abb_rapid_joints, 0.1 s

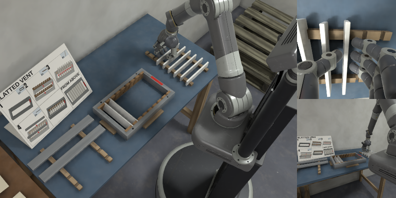R joints 36 35 -2 107 -4 38 -37, 505 -330 48, 9 -3 -100, 96 -25 10, 16, tips 0 -21 176, 30 19 178, 0 19 178, -30 18 178. Torso joints 730. Camera 76 880 1392, 22 -54 -81, -89 -46 6
MoveAbsJ [36.4,35.2,-1.5,106.8,-4.4,38.2,-37.2], vmax, fine, tool0;
g_MoveTo 16.1;
Set_thumb [0.0,-20.8,175.6];
Set_index [30.3,18.6,178.0];
Set_middle [0.0,18.6,178.2];
Set_ring [-30.3,18.3,177.9];
Set_torso [729.7];

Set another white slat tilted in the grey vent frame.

MoveAbsJ [36.4,35.1,-1.5,106.9,-4.4,38.1,-37.2], vmax, fine, tool0;
Set_thumb [0.0,-20.3,175.7];
Set_index [30.3,18.1,177.9];
Set_middle [0.0,18.3,177.8];
Set_ring [-30.3,18.0,178.0];
